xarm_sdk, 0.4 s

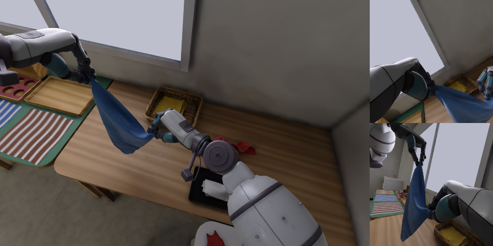R 698 19 267, -4 67 -74, 49 66 57, 0, tips 18 51 154, 30 63 155, 5 62 154. L 666 194 445, 32 -5 -95, -94 -11 -31, 0, tips 20 -49 154, 31 -64 155, 6 -58 153. Base. Camera 441 -191 777, 54 22 -81, 46 -89 7
right.set_servo_cartesian([698.2, 18.7, 266.7, 142.3, -21.1, 158.7])
right.set_gripper_position(0)
right.move_thumb(18.3, 51.0, 153.5)
right.move_index(30.3, 62.5, 154.9)
right.move_middle(5.4, 62.4, 153.9)
left.set_servo_cartesian([666.4, 194.0, 444.6, -161.6, -4.6, -84.8])
left.set_gripper_position(0)
left.move_thumb(19.7, -49.0, 153.8)
left.move_index(31.2, -64.3, 155.5)
left.move_middle(6.2, -58.2, 153.4)
base.move(0.0, 0.0, 0.0)

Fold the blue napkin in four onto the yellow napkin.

right.set_servo_cartesian([698.2, 18.6, 266.7, 142.5, -21.6, 158.6])
right.set_gripper_position(1)
right.move_thumb(23.1, 68.3, 147.6)
right.move_index(29.1, 51.3, 150.7)
right.move_middle(5.8, 59.5, 152.4)
left.set_servo_cartesian([666.3, 194.1, 444.7, -161.6, -4.7, -84.8])
left.move_thumb(22.6, -66.7, 147.7)
left.move_index(29.4, -50.6, 150.5)
left.move_middle(5.8, -55.9, 152.2)
base.move(0.1, 0.0, 0.0)
